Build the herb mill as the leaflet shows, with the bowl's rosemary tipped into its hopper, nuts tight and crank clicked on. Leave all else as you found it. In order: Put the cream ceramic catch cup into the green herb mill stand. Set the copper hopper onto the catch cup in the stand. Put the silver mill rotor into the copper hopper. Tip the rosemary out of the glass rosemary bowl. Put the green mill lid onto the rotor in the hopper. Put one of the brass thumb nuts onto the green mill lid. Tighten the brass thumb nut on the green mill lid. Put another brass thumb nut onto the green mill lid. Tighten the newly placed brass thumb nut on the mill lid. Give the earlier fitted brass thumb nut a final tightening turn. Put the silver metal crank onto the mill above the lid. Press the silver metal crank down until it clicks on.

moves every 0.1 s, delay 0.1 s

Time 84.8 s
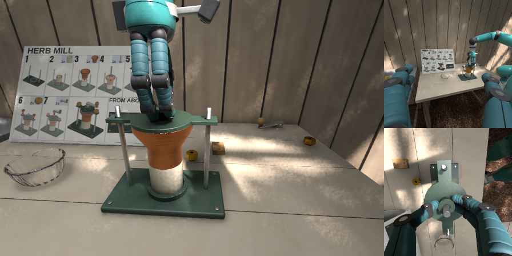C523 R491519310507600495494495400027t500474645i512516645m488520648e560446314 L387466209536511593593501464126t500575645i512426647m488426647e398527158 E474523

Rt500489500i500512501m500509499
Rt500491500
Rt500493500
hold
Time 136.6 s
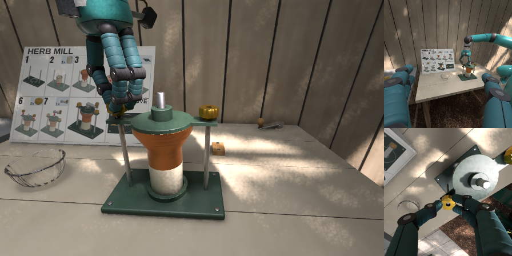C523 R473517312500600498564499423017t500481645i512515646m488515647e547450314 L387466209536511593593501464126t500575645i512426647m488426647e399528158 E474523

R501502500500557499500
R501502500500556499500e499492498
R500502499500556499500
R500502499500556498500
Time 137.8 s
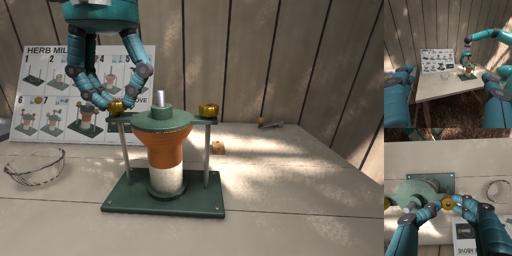C523 R473516312500600499403500526017t500481645i512515646m488515647e545439310 L387466209536511593593501464126t500575645i512426647m488426647e398527158 E474523

R500502499499556499500e496491495
R500503500499556499500
R500503500500555499500e495489494
R500502500500555499500
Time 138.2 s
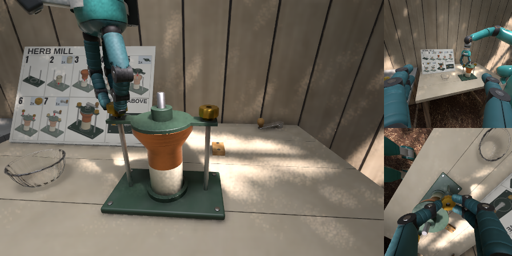C523 R473517312500600499455501589017t500481645i512515646m488515647e544435308 L387466209536511593593501464126t500575645i512426647m488426647e399528158 E474523

R500502500499555499500e494490494
R500502500499556499500
R500502500500556499500
R500502500500556499500e494487491
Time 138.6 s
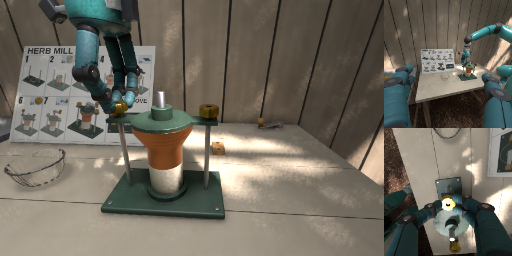C523 R473517312500600499535501594017t500481645i512515646m488515647e542430305 L387466209536511593593501464126t500575645i512426647m488426647e398527158 E474523

R500502500499556499500
R500502500499556499500e491488490
R500502500500552499500
R500502500500533499500
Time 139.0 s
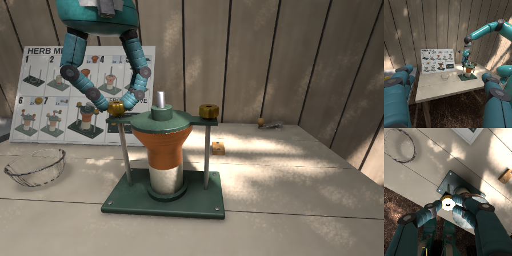C523 R473517312500600499592500538017t500481645i512515646m488515647e538425301 L387466209536511593593501464126t500575645i512426647m488426647e399527158 E474523

hold
hold
hold
R500502500500496501500t500513495i500491497m500489496
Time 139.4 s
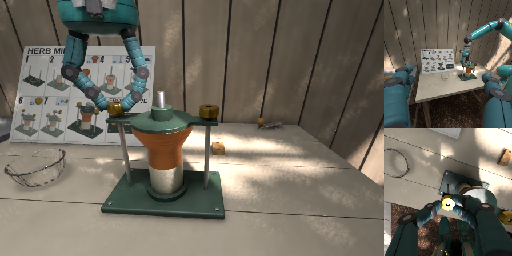C523 R473517312501600498596500528017t500481645i512515646m488515647e538424300 L387466209536511593593501464126t500575645i512426647m488426647e399527158 E474523

R500502500500491501500t500501500i500499500m500499500
R500502500500482500500t500498500i500501500m500501500
R500502500500473500500t500497500i500503500m500503500
R500502499500459501500t500497500i500504500m500504500e505507506
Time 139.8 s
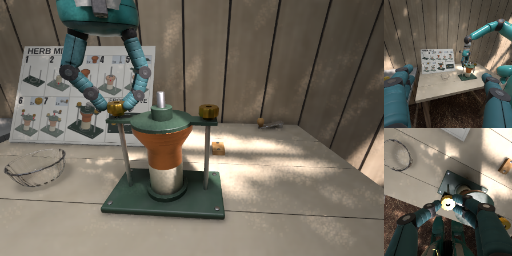C523 R473517312501600498586500551022t500478645i512517646m488517647e539426302 L387466209536511593593501464126t500575645i512426647m488426647e399527158 E474523

R500501499500448502500t500496500i500506500m500507500
R500500500500443501500t500496500i500506500m500507500
R501500500500443501500t500498500i500504500m500504500e506513509
R500500500500443501500t500501500
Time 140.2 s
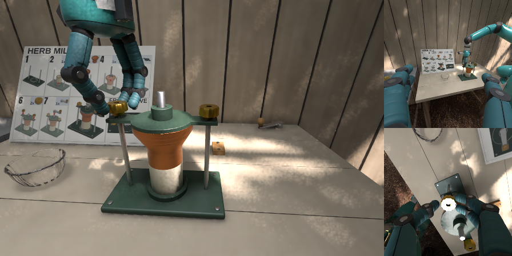C523 R473517312500600498522501598032t500474645i512523646m488524647e542431306 L387466209536511593593501464126t500575645i512426647m488426647e398527158 E474523

R500500500500443501500t500501500e505512507
R501500500500442501500
R501500500500443501500e505511506
R501501500500442501500
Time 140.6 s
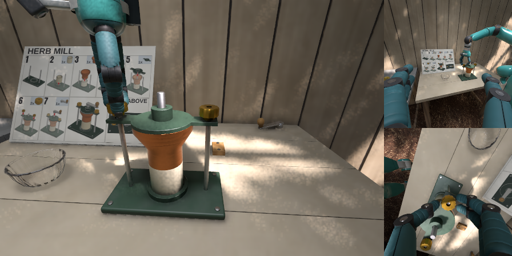C523 R473517312500600498440501580031t500475645i512524646m488524647e544436309 L387466209536511593593501464126t500575645i512426647m488426647e399528158 E474523

R500500501500443501500e503510505
R500500501500443501500
R500500501500443501500e502510504
R500501500500443501500
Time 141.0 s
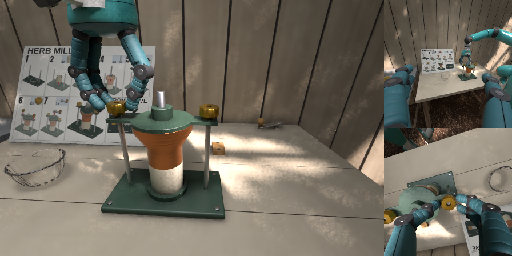C523 R473517312500600498400500507031t500475645i512524646m488524647e546441311 L387466209536511593593501464126t500575645i512426647m488426647e399527158 E474523

R499500500500443501500e501509503
R500501501500443500500
R499500501500443501500e501508503
R500501500500443501500
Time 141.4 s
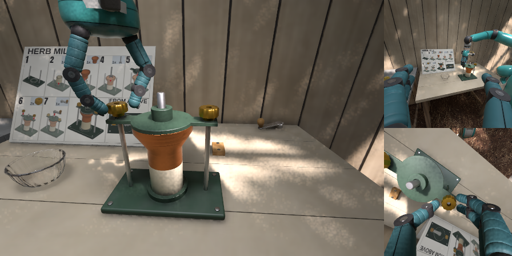C523 R473517312500600498430499429031t500475645i512524646m488524647e546445312 L387466209536511593593501464126t500575645i512426647m488426647e399528158 E474523

R500500500500443501500e501508503
R499500500500442501500
R499500500500442502500e500507502
R499500500500443501500
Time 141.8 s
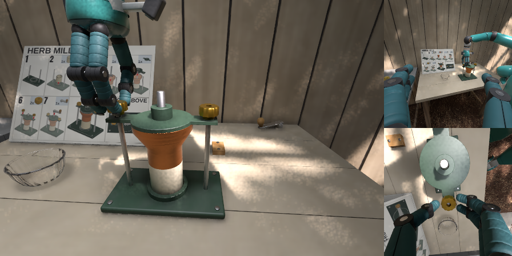C523 R473517313500600498509498400031t500475645i512524646m488524647e547449314 L387466209536511593593501464126t500575645i512426647m488426647e398527158 E474523

R499500500500443501500
R499501500500442501500e500505501
R500500500500442502500
R500499499500442502500
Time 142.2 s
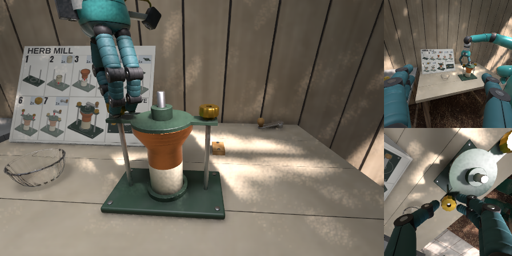C523 R473517312500600498581499442031t500475645i512524646m488524647e547452314 L387466209536511593593501464126t500575645i512426647m488426647e399527158 E474523

R500501499500446501500e500506502
R500501500501467500500
R500500500
hold
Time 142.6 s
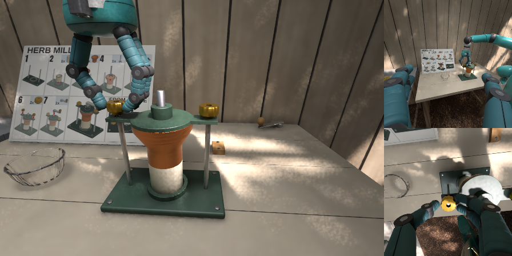C523 R473517312500600499599499489031t500475645i512524646m488524647e547453315 L387466209536511593593501464126t500575645i512426647m488426647e398527158 E474523

hold
Rt500504500i500496500m500495500
R500500500499502500500i500495500m500494500
R500500500499504500500t500504500
R500500500500505500500t500504500i500495500m500494499
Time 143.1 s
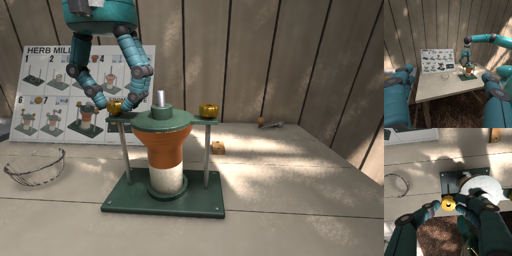C523 R473517312500600498599499487025t500478645i512520647m488520647e547453315 L387466209536511593593501464126t500575645i512426647m488426647e398527158 E474523

R500500500501508500500t500505500i500495500m500497499
R500500500500515500500t500499500i500495500m500499499
R500500501500531500500t500504499i500497499m500495499
R500501501500547499500t500514494i500491496m500488496e499494498
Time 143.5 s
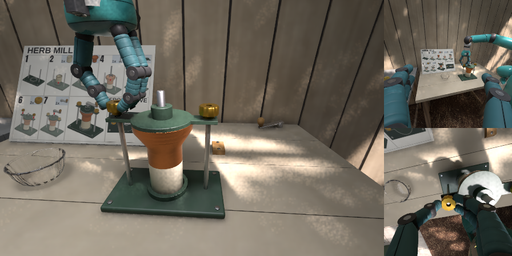C523 R473517312500600498595499468021t500479646i512517647m488519647e547452315 L387466209536511593593501464126t500575645i512426647m488426647e398527158 E474523

R499500500500554499500t500522490i500486494m500482493
R499500500500556499500t500524489i500484493m500480492
R500500500500557499500t500523489i500483493m500479492e500492498
R500499500500556499500m500480492
